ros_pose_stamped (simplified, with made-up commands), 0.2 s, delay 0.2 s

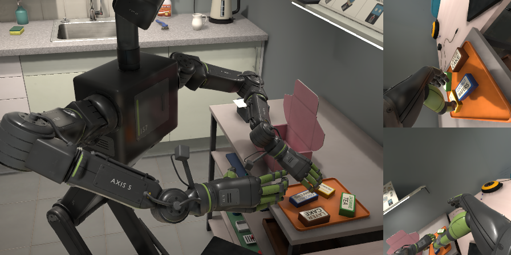R 495 -154 368, -2 97 -23, 98 7 21, 96, tips 15 -12 123, 21 106 124, 4 106 125, -13 107 122, -28 104 102. L 509 274 73, 32 52 -79, -88 47 -5, 52, tips 15 -13 124, 21 -81 125, 4 -80 125, -12 -81 122, -27 -83 110. Base. Camera 753 -865 897, -45 75 -49, 85 52 2
right_pose: {position: {x: 0.4950, y: -0.1542, z: 0.3679}, orientation: {x: -0.484, y: -0.615, z: -0.479, w: 0.397}}
right_gripper: {position: 0.0960}
right_thumb: {thumb_x: 0.0149, thumb_y: -0.0120, thumb_z: 0.1231}
right_index: {index_x: 0.0211, index_y: 0.1056, index_z: 0.1242}
right_middle: {middle_x: 0.0039, middle_y: 0.1063, middle_z: 0.1253}
right_ring: {ring_x: -0.0125, ring_y: 0.1067, ring_z: 0.1216}
right_little: {little_x: -0.0281, little_y: 0.1044, little_z: 0.1022}
left_pose: {position: {x: 0.5086, y: 0.2736, z: 0.0733}, orientation: {x: -0.492, y: 0.808, z: 0.147, w: 0.290}}
left_gripper: {position: 0.0521}
left_thumb: {thumb_x: 0.0153, thumb_y: -0.0134, thumb_z: 0.1243}
left_index: {index_x: 0.0210, index_y: -0.0806, index_z: 0.1252}
left_middle: {middle_x: 0.0041, middle_y: -0.0803, middle_z: 0.1252}
left_ring: {ring_x: -0.0124, ring_y: -0.0814, ring_z: 0.1217}
left_little: {little_x: -0.0275, little_y: -0.0829, little_z: 0.1095}
base: {forward: 0.0000, left: 0.0000, turn_left: 0.000}

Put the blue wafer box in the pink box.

right_pose: {position: {x: 0.4948, y: -0.1541, z: 0.3681}, orientation: {x: -0.484, y: -0.615, z: -0.480, w: 0.396}}
left_pose: {position: {x: 0.5096, y: 0.2733, z: 0.0699}, orientation: {x: -0.492, y: 0.807, z: 0.147, w: 0.291}}
left_gripper: {position: 0.0537}
left_thumb: {thumb_x: 0.0154, thumb_y: -0.0129, thumb_z: 0.1243}
left_index: {index_x: 0.0209, index_y: -0.0809, index_z: 0.1252}
left_middle: {middle_x: 0.0041, middle_y: -0.0814, middle_z: 0.1251}
left_ring: {ring_x: -0.0125, ring_y: -0.0823, ring_z: 0.1217}
left_little: {little_x: -0.0274, little_y: -0.0838, little_z: 0.1095}
base: {forward: -0.0001, left: 0.0000, turn_left: 0.000}
